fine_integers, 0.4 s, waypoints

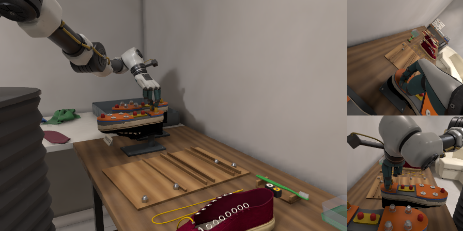R 552 -373 174, 0 -1 -100, -67 -74 1, 2, tips 19 38 123, 22 50 124, 7 59 126, -10 42 57, -22 41 52. Base. Camera -602 -577 418, 97 10 -24, 10 -99 -1
55234,-37256,17408,29240,-11223,122,163,1867,3786,12305,2226,4954,12365,673,5942,12561,-979,4224,5651,-2166,4089,5164,0,0,0

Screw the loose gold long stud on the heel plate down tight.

54997,-36956,17020,29308,-11311,44,0,1624,4690,12004,2233,4798,12280,617,5087,12267,-978,4232,5747,-2079,4022,5227,0,0,0
